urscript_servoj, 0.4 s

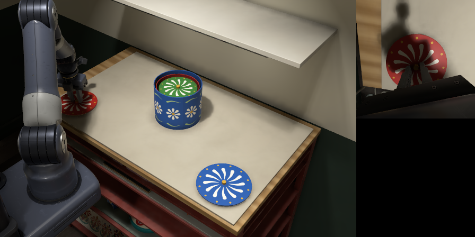R joints -43 47 87 -3 40 20, 422 330 35, 9 4 -100, 43 -90 0, 25. Torso joints 540. Base. Camera -368 -825 1038, 60 48 -64, 62 -78 0
servoj([-0.7518, 0.8251, 1.5178, -0.0463, 0.7033, 0.3442])
rq_move(198)
set_torso([0.540])
set_base([0.000, 0.000, 0.0000])

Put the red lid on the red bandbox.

servoj([-0.7511, 0.8310, 1.5187, -0.0472, 0.6965, 0.3439])
rq_move(240)
set_base([0.000, 0.000, -0.0001])
